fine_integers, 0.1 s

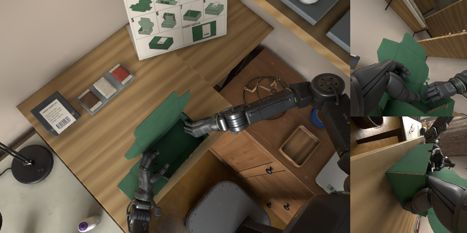R 537 -101 25, 66 -10 -75, 7 100 -7, 4, tips 12 32 103, 17 48 104, 3 49 104, -11 50 102, -23 49 92. L 518 84 82, 0 -99 -14, -85 7 -52, 50, tips 13 -9 106, 18 -72 105, 3 -72 105, -10 -73 102, -15 -56 91. Base. Camera 442 169 943, 17 -26 -95, -72 -69 6
53708,-10115,2542,533,24193,-1118,390,1192,3213,10295,1688,4826,10385,289,4900,10441,-1095,4953,10165,-2305,4887,9196,51774,8405,8154,9705,-17259,15047,5029,1265,-924,10563,1782,-7224,10519,328,-7203,10524,-1025,-7265,10205,-1542,-5560,9078,0,0,0

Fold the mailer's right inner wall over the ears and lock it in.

53684,-9898,1829,257,24198,-890,0,1441,5713,8995,1688,3776,9935,375,4165,10086,-1040,4523,10007,-2327,4716,9120,51666,8328,7424,9670,-17043,15210,5715,757,-238,10384,1813,-7210,10505,333,-7269,10520,-1092,-7282,10213,-2116,-5392,9137,-2,-4,2
